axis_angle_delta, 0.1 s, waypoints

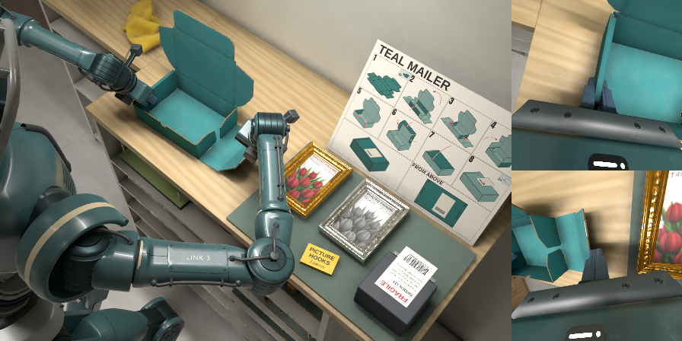R 529 -169 64, 18 36 -92, 15 -93 -33, 0. L 496 181 38, 48 2 -88, 5 -100 0, 9. Base. Camera -59 -721 1124, 42 40 -81, 67 -74 -1

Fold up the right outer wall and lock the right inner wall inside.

right position: -0.1 1.0 0.6; rotation: 0.93 0.37 0.06 3.6; gripper: 0.5
left position: 0.0 -0.1 -0.2; rotation: -0.58 -0.14 -0.80 0.6; gripper: 0.2
base: 0.0 0.0 0.0
